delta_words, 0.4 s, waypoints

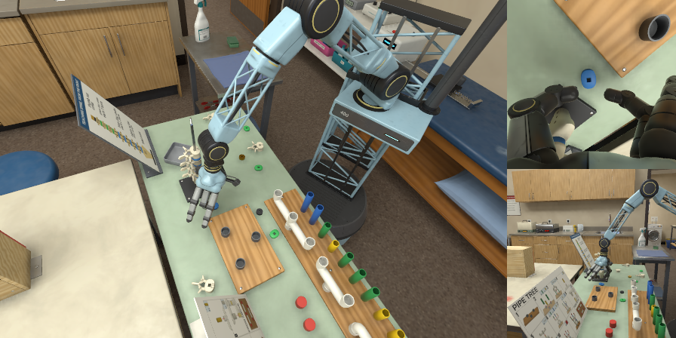R -91 876 541, -4 99 -10, -34 -11 -93, 41, tips 0 -34 158, 30 124 157, 0 31 160, -30 124 157. Base. Camera 934, 6 78 62, 100 -8 0

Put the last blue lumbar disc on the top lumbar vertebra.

R down 49 cw 1 open 1t500500500i500500499m500500500r500501500
